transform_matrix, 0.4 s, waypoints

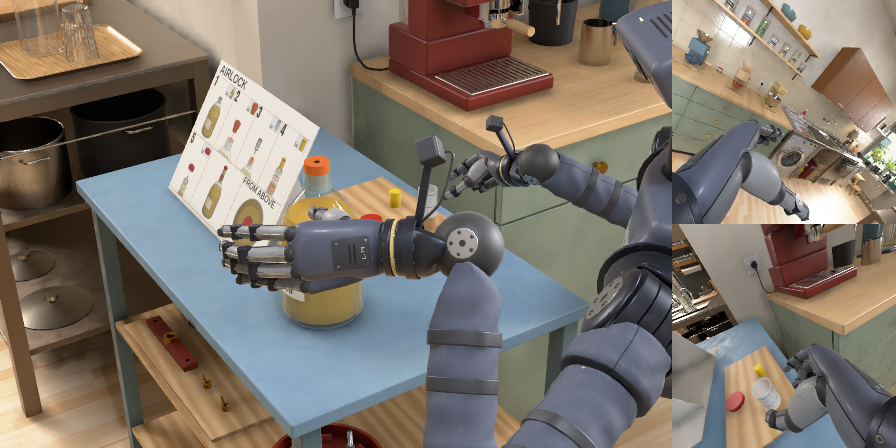R 512 -484 887, 78 15 -60, 18 -98 0, 41, tips 15 8 124, 15 85 125, 6 44 74, -10 40 66, -22 39 60. L 457 350 1245, 86 -45 -22, -48 -87 -11, 96, tips 15 12 123, 21 -106 124, 4 -106 125, -13 -107 122, -28 -104 102. Base. Camera -15 1232 1799, 36 -80 -49, -92 -40 -3
right matrix: 0.594 0.184 0.783 0.512 0.109 -0.983 0.149 -0.484 0.797 -0.003 -0.604 0.887; gripper: 0.041; thumb: 0.015 0.008 0.124; index: 0.015 0.085 0.125; middle: 0.006 0.044 0.074; ring: -0.010 0.040 0.066; little: -0.022 0.039 0.060
left matrix: 0.143 -0.482 0.864 0.457 -0.197 -0.870 -0.453 0.350 0.970 -0.105 -0.219 1.245; gripper: 0.096; thumb: 0.015 0.012 0.123; index: 0.021 -0.106 0.124; middle: 0.004 -0.106 0.125; ring: -0.013 -0.107 0.122; little: -0.028 -0.104 0.102
base: 0.000 0.000 0.000

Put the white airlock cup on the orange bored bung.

right matrix: 0.594 0.184 0.783 0.548 0.109 -0.983 0.149 -0.478 0.797 -0.004 -0.604 0.848; gripper: 0.033; thumb: 0.015 0.014 0.124; index: 0.015 0.076 0.125; little: -0.021 0.039 0.060
